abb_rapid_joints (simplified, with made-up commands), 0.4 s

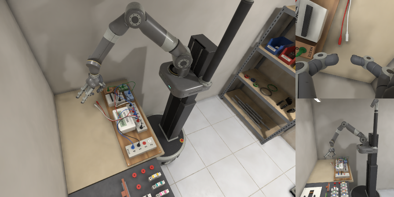R joints 23 47 2 100 -4 31 -55, 609 -194 994, 11 2 -99, 92 38 11, 25, tips 0 -25 158, 30 125 156, 0 23 160, -30 125 157. Torso joints 961. Base. Camera 681 671 1952, -34 -55 -76, -90 41 11
MoveAbsJ [22.8,47.4,2.2,100.3,-4.2,31.0,-54.7], v10, fine, tool0;
g_MoveTo 24.7;
Set_thumb [0.0,-25.2,157.6];
Set_index [30.3,124.6,156.5];
Set_middle [0.0,22.8,160.1];
Set_ring [-30.3,124.8,157.0];
Set_torso [961.0];
Set_base [0.0,0.0,0.0];

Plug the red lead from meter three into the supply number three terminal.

MoveAbsJ [24.1,56.7,2.6,96.0,-2.6,24.1,-53.2], v200, fine, tool0;
g_MoveTo 24.9;
Set_thumb [0.0,-25.8,158.1];
Set_index [30.3,124.7,156.4];
Set_middle [0.0,23.4,160.1];
Set_ring [-30.3,124.3,156.4];
Set_base [-0.2,0.0,0.0];
